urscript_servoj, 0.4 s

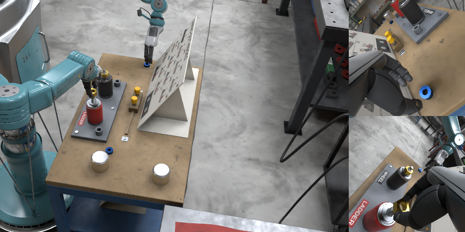R joints 110 46 -107 124 100 -42 -11, 372 -72 164, 0 0 -100, 10 99 0, 12, tips 15 27 124, 15 64 125, 7 45 64. L joints 92 53 -107 70 135 -64 -90, 505 314 51, 0 0 -100, 0 100 0, 38, tips 15 -20 125, 22 -73 126, 5 -73 125. Torso joints 328. Base. Camera 729 -1094 1123, -4 71 -71, 99 14 8
servoj([1.9136, 0.7950, -1.8673, 2.1630, 1.7535, -0.7378, -0.1918]) # right
rq_move(224) # right
set_thumb([0.015, 0.027, 0.124]) # right
set_index([0.015, 0.064, 0.125]) # right
set_middle([0.007, 0.045, 0.064]) # right
servoj([1.6033, 0.9276, -1.8748, 1.2243, 2.3492, -1.1100, -1.5690]) # left
rq_move(153) # left
set_thumb([0.015, -0.020, 0.125]) # left
set_index([0.022, -0.073, 0.126]) # left
set_middle([0.005, -0.073, 0.125]) # left
set_torso([0.328])
set_base([0.000, 0.000, 0.0000])

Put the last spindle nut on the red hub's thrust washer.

servoj([1.8904, 0.7917, -1.8806, 2.1612, 1.7211, -0.7212, -0.1863]) # right
rq_move(255) # right
set_thumb([0.016, 0.043, 0.120]) # right
set_index([0.018, 0.049, 0.121]) # right
servoj([1.6027, 0.9275, -1.8745, 1.2235, 2.3496, -1.1102, -1.5697]) # left
rq_move(152) # left
set_base([0.000, 0.000, 0.0001])
